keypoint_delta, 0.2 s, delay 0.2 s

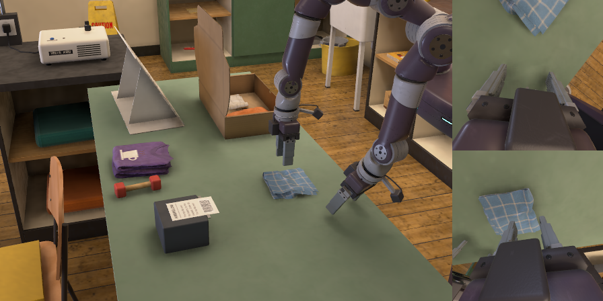R 159 745 1379, 0 100 0, -23 0 97, 49. L 300 790 1213, -34 87 35, 73 1 68, 85. Base. Camera 815, 0 47 89, 100 1 0

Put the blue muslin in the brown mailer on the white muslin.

R506501510501501501501500501 L500500500 B500500500
